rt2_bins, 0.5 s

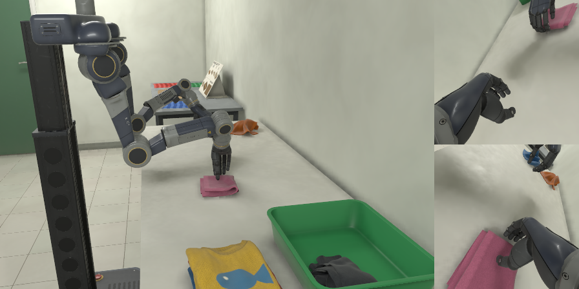R 454 -71 833, -3 -15 -99, 14 98 -15, 48, tips 15 15 125, 21 78 126, 4 78 126, -12 79 121, -27 80 109. L 455 289 891, 0 0 -100, -78 63 0, 32, tips 15 -23 125, 21 -70 125, 4 -70 125, -13 -70 121, -27 -73 109. Base. Camera 222 -1361 1377, 17 94 -31, 98 -18 -1

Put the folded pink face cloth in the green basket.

0 128 128 119 130 127 128 130 128 129 127 128 128 128 128 128 128 128 128 128 128 128 128 128 128 128 128 128 128 171 128 128 128 128 128 128 128 128 128 128 128 128 128 128 128 128 128 128
